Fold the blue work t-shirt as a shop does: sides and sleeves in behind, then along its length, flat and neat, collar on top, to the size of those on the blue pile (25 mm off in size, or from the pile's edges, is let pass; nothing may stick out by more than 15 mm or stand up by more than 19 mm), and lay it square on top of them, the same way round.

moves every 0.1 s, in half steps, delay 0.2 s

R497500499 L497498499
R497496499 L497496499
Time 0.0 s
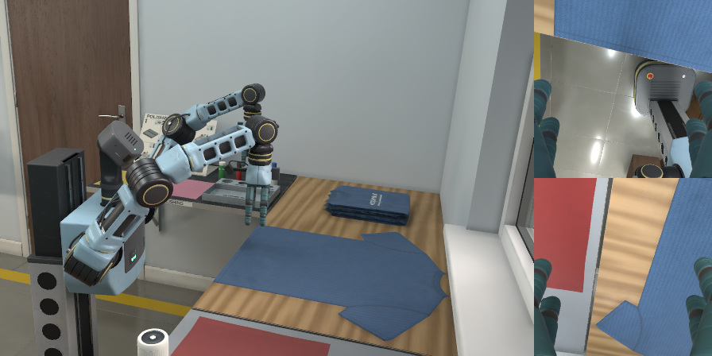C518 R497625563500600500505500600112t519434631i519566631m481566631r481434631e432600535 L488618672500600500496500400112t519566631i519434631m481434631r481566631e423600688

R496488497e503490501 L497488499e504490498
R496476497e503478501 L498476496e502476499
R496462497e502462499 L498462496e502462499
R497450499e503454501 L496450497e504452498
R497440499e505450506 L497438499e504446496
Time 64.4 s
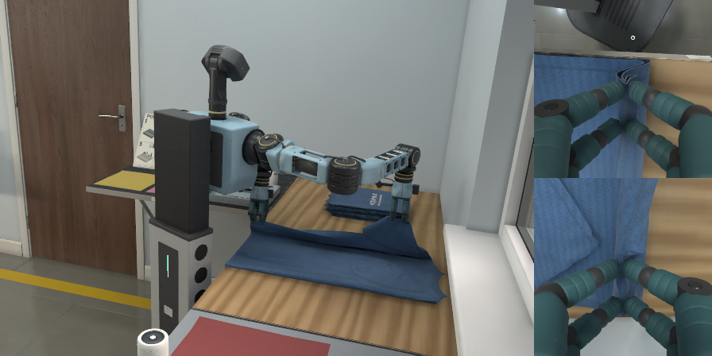C518 R615659651501600503525497597000t518492629i519506628m481508629r481493629e556609599 L496682688496599485525516596000t518510629i519494628m481492629r481508629e469610764

R484530450 L494508483496500500500
R485534449 L492510484496500500500
R486538451 L492512484496500500500
R485540454500500500500e469520480 L492512484496500500500
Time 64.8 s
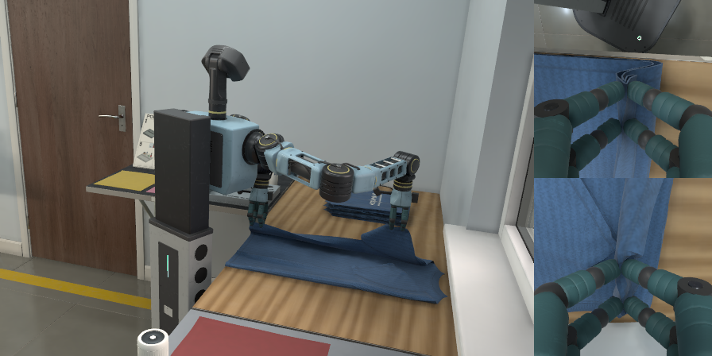C518 R613663643501600504525496597000t518492629i519506628m481508629r481493629e551613594 L495684685495598482525518595000t518510629i519494628m481492629r481508629e469612763

R485542456e471524483 L495512485496500502500
R485544458 L495514485496500502500
R486546460 L495514487496500500500
R487546462 L494514488496500500500
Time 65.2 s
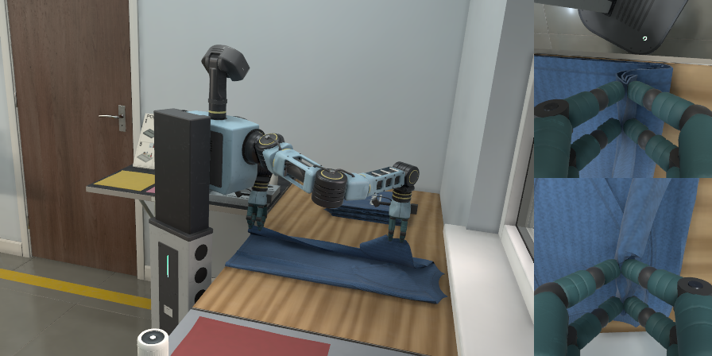C518 R611670634501600504525496597000t518492629i519506628m481508629r481493629e546616591 L495686682495598480525521595000t518510629i519494628m481492629r481508629e470613762

R488544463502500499500 L494514488
R489544465 L494514488496500502500
R490542467 L495514489
R491542469 L495514489496500500500
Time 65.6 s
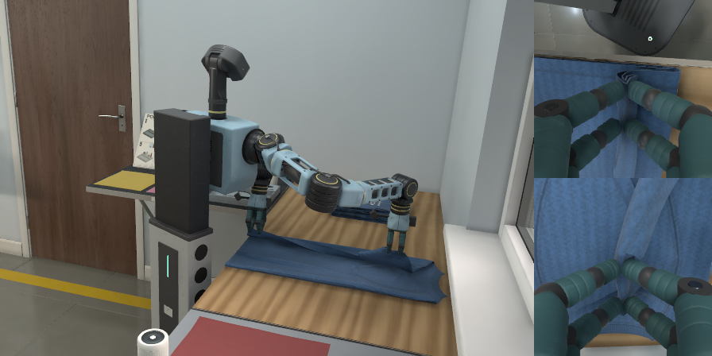C518 R609678628501600504525496597000t518492629i519506628m481508629r481493629e541618588 L494688680494597478525523594000t518510629i519494628m481492629r481508629e470615761

R490538471e487514496 L495512491
R489538474e489512496 L495512491
R491534478 L496510493
R492530479 L495510494498498501500
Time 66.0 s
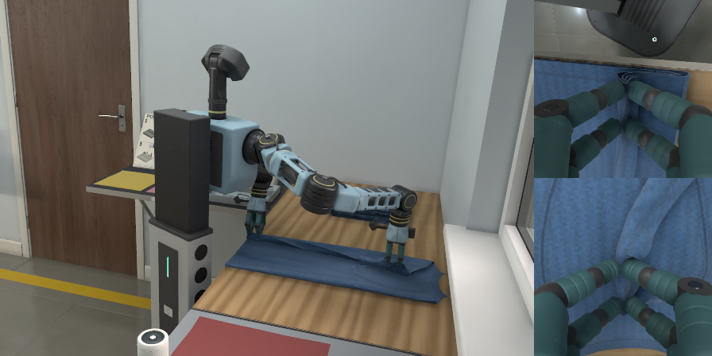C518 R608686622501600505525495597000t518492629i519506628m481508629r481493629e539619587 L494691678494597476525525594000t518510629i519494628m481492629r481508629e470617760

R495520487 L496506496
hold
hold
hold
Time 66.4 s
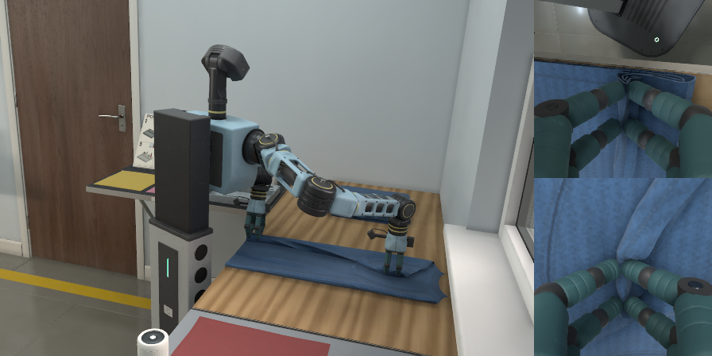C518 R607692619501600505525495597000t518492629i519506628m481508629r481493629e537620586 L493693677493597475524526594000t518510629i519494628m481492629r481508629e470619759

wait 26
R496498497498500501500
R496498497494500501500t500517491i500475484m500472483r500526484 L496498497t500482491i500525485m500527483r500473483
R496498496492500502500t500512494i500481490m500479489r500520489 L497498495t500486494i500518490m500521489r500479489
R496498496492500502500t500502499i500496498m500494497r500505498 L496498493497502499500t500497499i500503499m500506498r500495498
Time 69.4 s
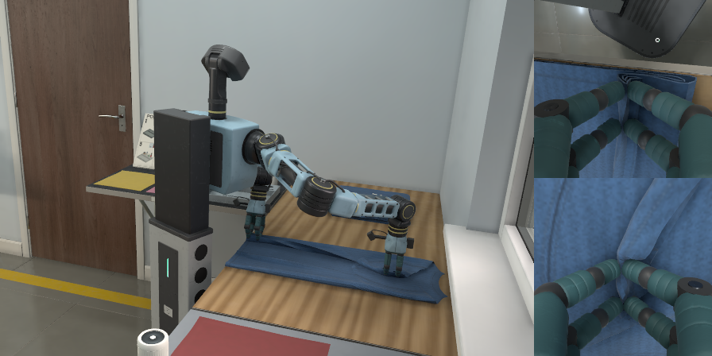C518 R607692619501600504525496597000t518492629i519506628m481508629r481493629e537620586 L493693677493597475524526594000t518510629i519494628m481492629r481508629e470619759

R496498496492500502500t500494502i500507502m500506501r500494502 L497498495t500504501i500492502m500495501r500506501
R496498496492500502500t500491502i500512503m500510502r500490502 L496498496t500508502i500488503m500490502r500510502
R495500498490500503500t500490502i500513503m500511502r500488502 L496496496498500501500t500509502i500487503m500489502r500511502
R495500498490500503500m500509501 L496496496t500508501i500490502m500491501r500509501
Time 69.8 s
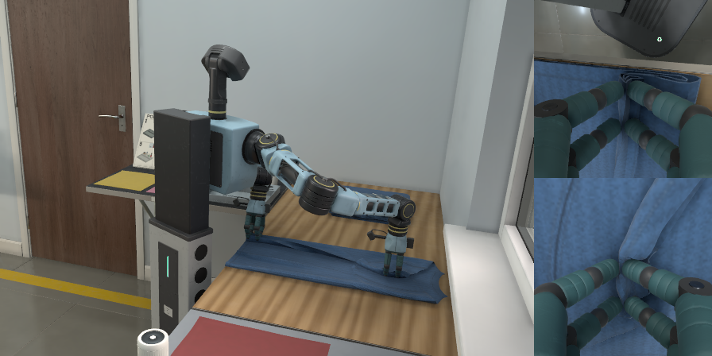C518 R607692618500600500525500597001t518490629i519507629m481509629r481492629e538619587 L493693676493596474524527593002t518511630i519493629m481491630r481509630e471619759

R496498497490500503500i500505500m500505500 L497496495t500504500i500495500r500504500
R496498496492500502500t500497500i500504500m500504500r500496500 L497498495498500501500t500503500i500496500m500496500r500504500
R496498496491500500500 L497498495
R496500496491500500500t500496500i500505500m500504500r500496500 L496498496497500499500t500504500i500496500m500496500r500504500
